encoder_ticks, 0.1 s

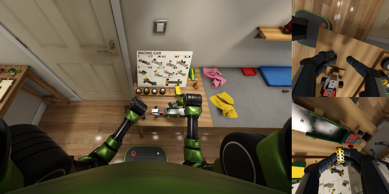R joints 5 -13 120 -3 -78 -117, 445 -186 913, 17 52 -84, -54 76 36, 9, tips 0 -13 145, 12 13 147, -12 13 146. L joints -35 -10 113 -29 -75 -133, 411 55 880, 0 0 -100, 98 21 0, 30, tips 0 24 146, 12 -23 147, -12 -23 146. Torso joints 697. Base. Head 0 62. Camera 96 -1 1684, 47 0 -88, 0 -100 0
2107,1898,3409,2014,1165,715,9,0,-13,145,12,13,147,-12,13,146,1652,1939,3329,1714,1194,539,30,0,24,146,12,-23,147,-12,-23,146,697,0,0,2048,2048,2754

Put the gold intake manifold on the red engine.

2015,1896,3430,1982,1190,554,0,0,-4,141,12,5,143,-12,6,144,1652,1938,3329,1714,1194,539,29,0,24,146,12,-23,147,-12,-22,146,697,0,0,2048,2047,2754
